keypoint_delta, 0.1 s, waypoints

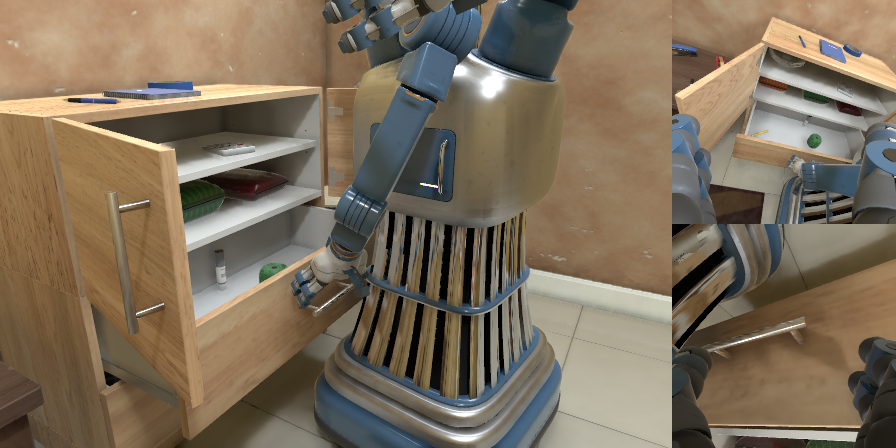R -16 432 879, -25 86 45, -88 0 -48, 106, tips 0 -65 116, 15 64 117, -15 63 118. L 46 -54 555, -77 32 55, 44 -37 82, 115, tips 0 72 116, 15 -71 117, -15 -71 117. Camera 877, 0 33 95, 100 1 0

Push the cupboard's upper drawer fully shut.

R487500508496499497504499502t500500500i500501500m500500499 L500500500
